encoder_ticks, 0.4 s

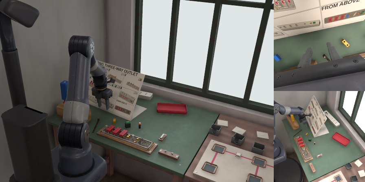R joints -21 32 95 -4 46 25, 485 148 71, 15 0 -99, -2 -100 0, 45. Torso joints 484. Base. Camera -666 -685 882, 79 42 -45, 48 -87 3
1812,2407,3124,1998,2573,2330,45,484,0,0,2048

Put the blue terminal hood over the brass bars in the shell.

1768,2469,3027,2057,2631,1944,45,484,0,0,2048
